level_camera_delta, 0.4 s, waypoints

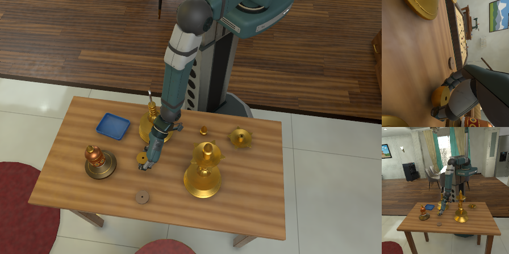R -165 1010 425, -57 82 2, -3 0 -100, 46, tips 15 14 125, 21 75 126, 4 76 126. Base. Camera 1033, 2 87 49, 100 -2 0

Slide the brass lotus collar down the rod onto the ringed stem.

R500484500500499500482t502525495i500485496m500489498 B500500500
